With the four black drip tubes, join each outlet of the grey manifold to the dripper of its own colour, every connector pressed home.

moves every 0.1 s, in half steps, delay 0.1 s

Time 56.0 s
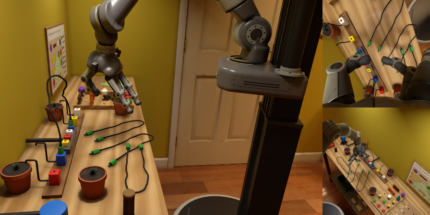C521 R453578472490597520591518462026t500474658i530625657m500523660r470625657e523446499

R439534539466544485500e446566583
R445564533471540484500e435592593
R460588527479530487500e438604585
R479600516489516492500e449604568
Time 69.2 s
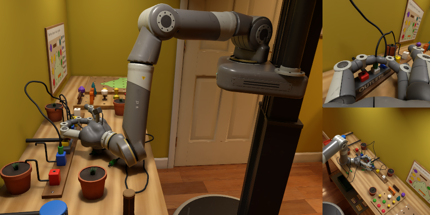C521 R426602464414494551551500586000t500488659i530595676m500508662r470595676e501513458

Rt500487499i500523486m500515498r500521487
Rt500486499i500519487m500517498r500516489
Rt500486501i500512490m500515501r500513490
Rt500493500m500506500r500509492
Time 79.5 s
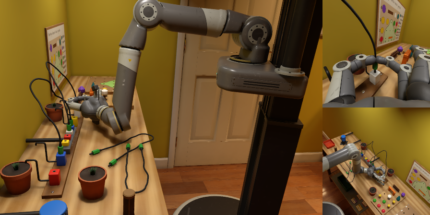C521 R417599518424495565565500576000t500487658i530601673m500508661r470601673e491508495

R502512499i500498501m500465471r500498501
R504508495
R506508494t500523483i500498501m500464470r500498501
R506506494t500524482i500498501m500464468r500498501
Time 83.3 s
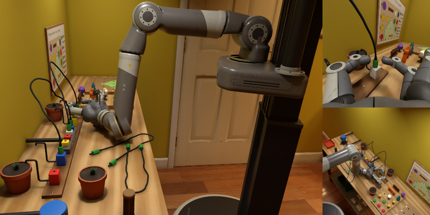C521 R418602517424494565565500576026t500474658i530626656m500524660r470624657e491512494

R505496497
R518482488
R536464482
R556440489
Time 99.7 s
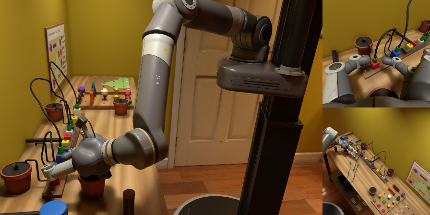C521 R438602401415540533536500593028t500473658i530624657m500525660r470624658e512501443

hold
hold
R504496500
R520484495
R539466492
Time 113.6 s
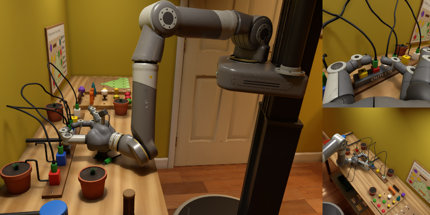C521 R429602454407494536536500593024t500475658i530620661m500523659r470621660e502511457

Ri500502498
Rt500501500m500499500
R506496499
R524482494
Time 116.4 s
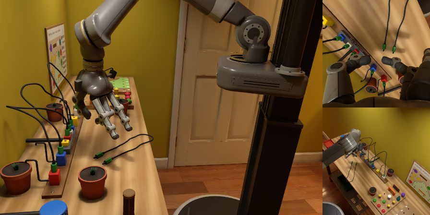C521 R452591446496600507581507442026t500474658i530624657m500524660r470624658e503471510

R503572501477526483500
R503564501488514491500e480552522
R501542502e488532507
R503520501e494516501
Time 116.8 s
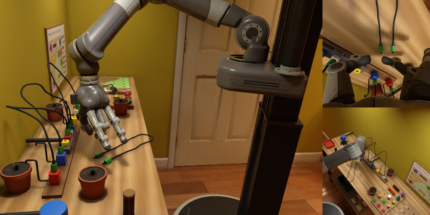C521 R452604446506600494571491430026t500474658i530624657m500524660r470624658e498483517

R501506502e498504501
hold
R500500500
hold
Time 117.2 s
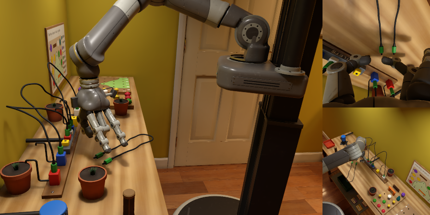C521 R453607446506600493571491430026t500474658i530624657m500524660r470624658e497485518

hold
R512506500500486500500
R523514501500470500500
R530526500500464500500
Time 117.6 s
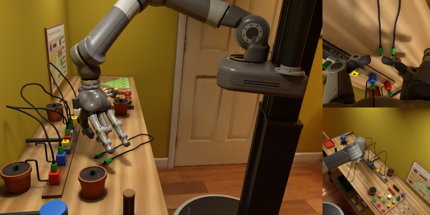C521 R454608446507600494576491435026t500474658i530624657m500524660r470624658e497485518

R530538497500464500500
R523546496500472500500
R511546499500486500500
R503538501500494500500e493528499
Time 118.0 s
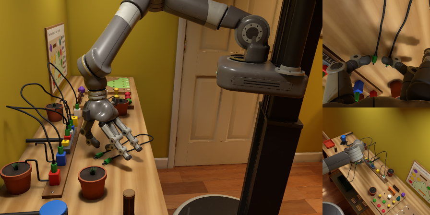C521 R460616445508600496589491455026t500474658i530624657m500524660r470624658e496490518

R501526502e494524501
R501512502
R500502500
hold
hold
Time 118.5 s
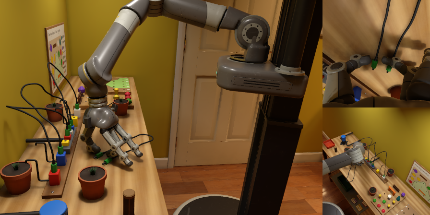C521 R460621445508600496589491456026t500475657i530624657m500524660r470624658e494495518

Rt500504500m500495500
hold
hold
Rt500503500m500495500
Rt500503500m500495500
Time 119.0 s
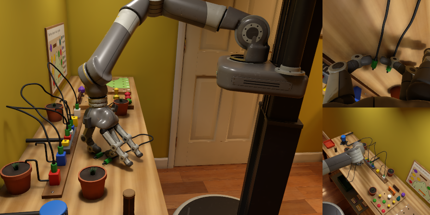C521 R460621445508600496589491456018t500478657i530624657m500519660r470624658e494495518

Rm500495500
Rt500503500m500495500
Rt500504500m500495500
Rm500495500
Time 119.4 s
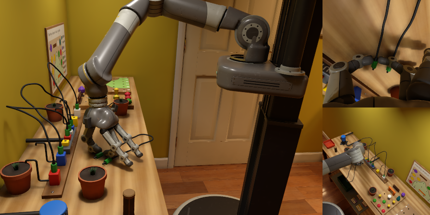C521 R460621445508600496589491456010t500480658i530624657m500514660r470624658e494495518

Rt500501500m500499500
Rt500502498i500498502m500496497r500500499
Ri500495504r500498502
R500500500t500503498i500494505m500495497r500497503
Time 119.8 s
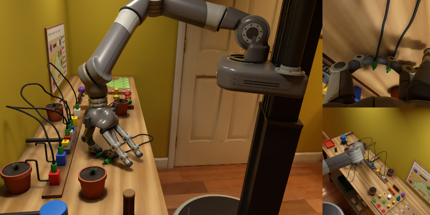C521 R460621445508600496589491456005t500482657i530624658m500511659r470622659e494495518

R500496500i500493506m500496499r500498502
Ri500493506r500496503
Rt500503500i500492506m500497500r500493505
R500498500i500492506m500496499r500492506
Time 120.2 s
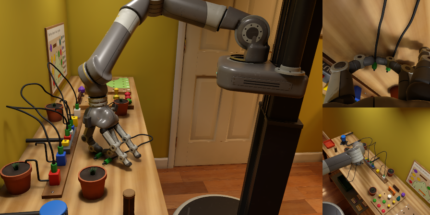C521 R460621445508600496589491456001t500484657i530617663m500508658r470619662e495495518

Rt500504499i500492505r500495503
Rt500504498i500492505m500494497r500499501
R500486500t500505497i500495503m500492496r500503498
R500462500t500506497m500491495r500507495
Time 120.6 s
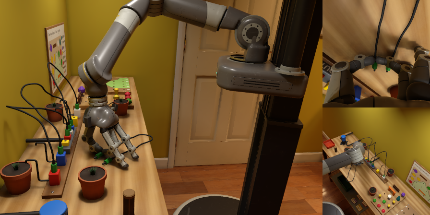C521 R460620445508600496589491456000t500485657i530606671m500508659r470606672e495495518

R501428502505496504500i500501499m500491495r500507495
R505396502510488510500t500507497i500502498m500490495r500506495e527418492
R509388500520476516500i500503498m500489494e534408474
R513402502533466523500t500508496i500503498m500488493r500506496e535410444
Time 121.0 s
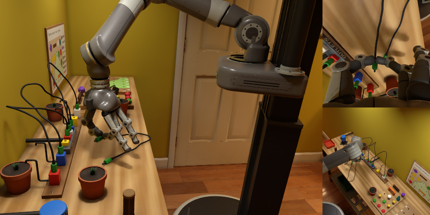C521 R460606445504600500591496460000t500485657i530606671m500508660r470610669e498483518

R513420499541460525500t500509495i500503498m500487492
R513436499545458523500m500486492
R513446502548458521500t500509495i500502499m500485491r500505496
R514450504552460519500t500510495
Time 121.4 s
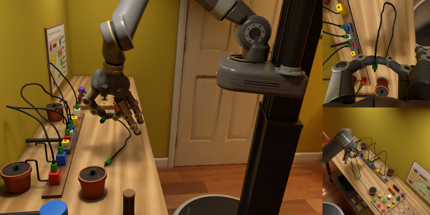C521 R463586447480594529597523494000t500486658i530609668m500508660r470613667e506465504

R513450502554462515500m500483489e523482414
R512452500555464513500t500511494e520492418
R505460502553464514500m500482488e520498420
R497466502554460515500t500512493i500499500m500481488r500503498e517504428
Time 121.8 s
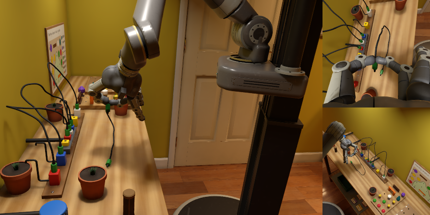C521 R465576448461577551592528528000t500486658i530610668m500508660r470613667e511460486

R485478502548456517500e509514442
R470494500542452518500t500513492i500499501m500480486r500502498e498520460
R454508500536450523500i500499501m500479486e487530473
R443522497531448526500t500514491m500478485e478544480
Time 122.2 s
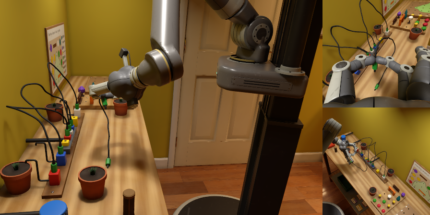C521 R459570448431547555569520569000t500486658i530610668m500508660r470615665e513461475

R439532497530450529500i500498501r500496503e470556480
R436534497530452534500t500515491i500498501m500477484r500494504e468570472
R433538494534458536500e468586463
R428544494536464540500t500516490i500499501m500475482e469606458
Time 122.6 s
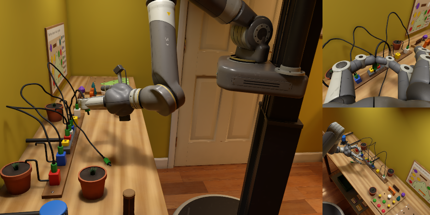C521 R447575447409522536539514591000t500486658i530607670m500508661r470612667e507473470

R432554492530474534500i500499501r500496502e473610465
R443566493515486519500t500516489i500498501m500474481r500496502e478598478
R459562493e483574494
R476550498t500517489i500498501m500473480r500498501
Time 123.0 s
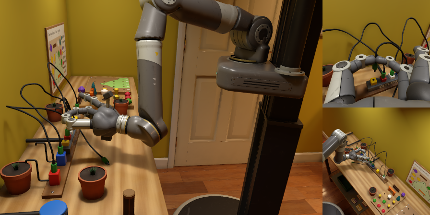C521 R431587445402494519519501598000t500486658i530606671m500508661r470606670e502496463

R487534501t500518488m500472479r500498501
R496516500
Ri500498501m500471478r500498501
Rt500519487m500470477
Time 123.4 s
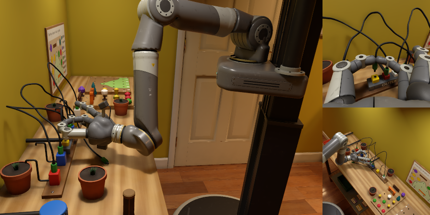C521 R428594445402494519519501598000t500487658i530604671m500508661r470604671e500504462

hold
R498500501502500499500t500520486i500498501m500469475r500498501
hold
Rt500521485i500498501m500468474r500498502
hold
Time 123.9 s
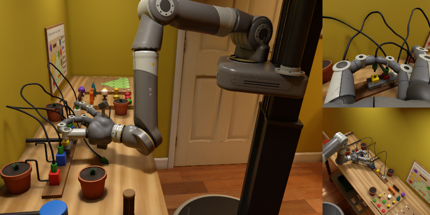C521 R428594445402495519519500598000t500487658i530602673m500508661r470602672e500504462

R503510501i500498501m500467473r500498501
R504522503t500522484i500498501m500466472
R502522503
R501516502i500498501m500465471r500499501
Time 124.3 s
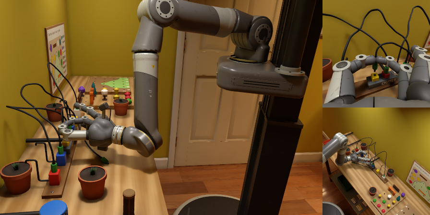C521 R429595445402495519519500598000t500487658i530601673m500508661r470600674e500506462

R498512501t500523483i500498501m500464470r500498501
R497510502
R498510501t500524482i500498501m500463468r500498501
R503512501
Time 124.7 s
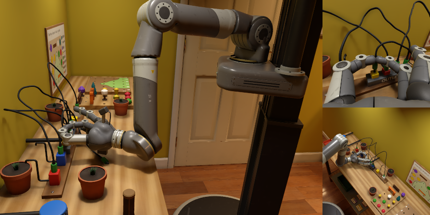C521 R428599445402494519519500598000t500487659i530599674m500508661r470598675e500509462

R506510499t500525481i500498501m500462466r500498501
R508508498
hold
R504504500t500526480i500498501m500461465r500498501
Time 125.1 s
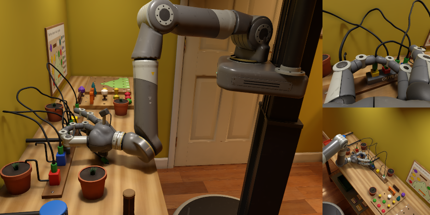C521 R429600445402494519519500598000t500487659i530597675m500508662r470597676e500510461

hold
hold
hold
R504514500
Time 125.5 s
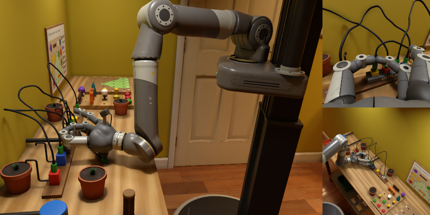C521 R429600445402494519519500598000t500487659i530595676m500508662r470595676e500510461

R506522499
R506528499
R506534499
R504528500
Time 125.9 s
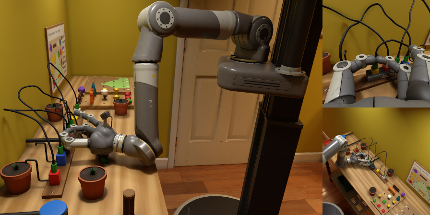C521 R429602445402494519519500598000t500487659i530595676m500508662r470595676e500512460

hold
R503520501
R505512502
R504506500
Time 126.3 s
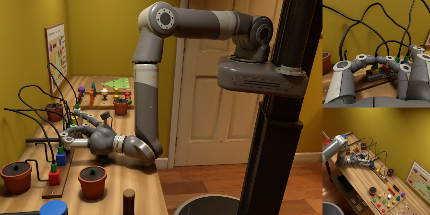C521 R429602445402493519519500598000t500487659i530595676m500508662r470595676e500513460

R503502501t500527479m500460463
hold
R503506501
hold
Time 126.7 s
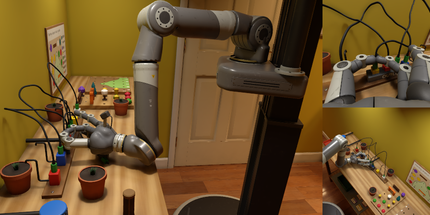C521 R429602445402494519519500598000t500487659i530595676m500508662r470595676e500511460

hold
R500500500500500500500
hold
hold
hold
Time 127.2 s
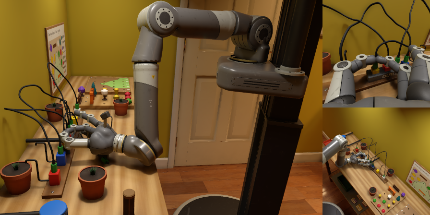C521 R429602445402493519519500598000t500487660i530595676m500508662r470595676e500512460

Rt500525480i500501500m500462465r500501499
R503504501499500498500t500513488i500511494m500477480r500511494
R504506500t500496497i500523486m500502494r500520489
Rt500487498i500522486m500515497r500521487
R504506500t500486499i500516489m500518498r500516489
